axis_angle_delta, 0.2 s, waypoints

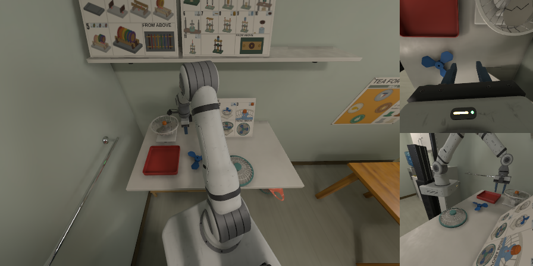R 618 -58 166, 0 0 -100, 96 -30 0, 46. Base. Head -24 46. Camera -2 117 789, 64 -28 -72, -41 -91 0

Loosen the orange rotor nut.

position: 4.4 3.1 1.1; rotation: 0.00 0.00 -1.00 16.0
base: 0.0 0.0 0.0
head: 0.1 0.0
